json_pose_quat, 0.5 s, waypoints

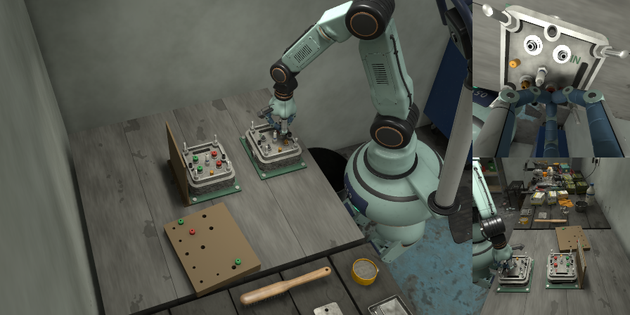R 212 -247 91, -1 1 -100, -24 -97 0, 0, tips 0 -8 133, 7 4 134, -7 4 134. Base. Camera 791 885 1287, -24 -64 -73, -94 34 1
{"arm": {"position": [0.212, -0.247, 0.091], "rotation": [0.003, -0.993, 0.122, 0.005], "gripper": 0.000, "thumb": [0.000, -0.008, 0.133], "index": [0.007, 0.004, 0.134], "middle": [-0.007, 0.004, 0.134]}, "base": [0.000, 0.000, 0.000]}

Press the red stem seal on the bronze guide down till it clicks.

{"arm": {"position": [0.212, -0.247, 0.079], "thumb": [0.000, -0.004, 0.131], "index": [0.001, 0.001, 0.129], "middle": [-0.001, 0.000, 0.129]}}
